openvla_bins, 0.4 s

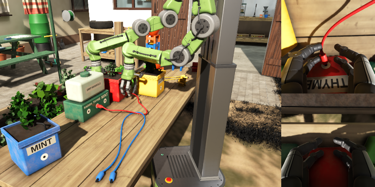R -252 -30 1374, 10 93 34, 40 -35 85, 26, tips 18 -21 147, 18 21 146, -18 21 147, -18 -20 146. L -70 -5 1301, -3 92 40, -48 34 -81, 28, tips 19 22 146, 18 -22 145, -18 -27 148, -18 23 147. Base. Camera 542, -1 -92 -38

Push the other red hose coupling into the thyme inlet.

128 128 128 128 128 128 53 128 128 128 128 128 128 128 128 128 128 127 128 131 127 127 129 113 124 67 128 128 128 128 133 128 128 129 127 128 127 128 128 128 128
